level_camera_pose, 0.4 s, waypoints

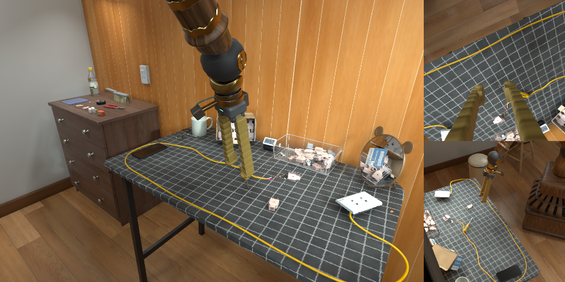R 73 364 667, 15 95 27, -57 -14 81, 48. Camera 520, -1 40 92, 100 2 0
R518591417515595527443486581048

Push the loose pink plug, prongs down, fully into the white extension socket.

R542606411510597520412499548048
